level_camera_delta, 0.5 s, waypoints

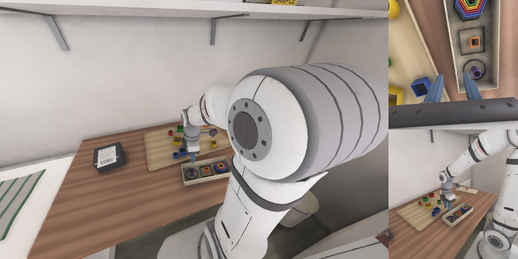R -10 488 409, 0 100 0, 15 0 -99, 37. Base. Camera 560, 0 62 79, 100 0 0

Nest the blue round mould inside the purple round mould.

R409516551499521501500 B500500500
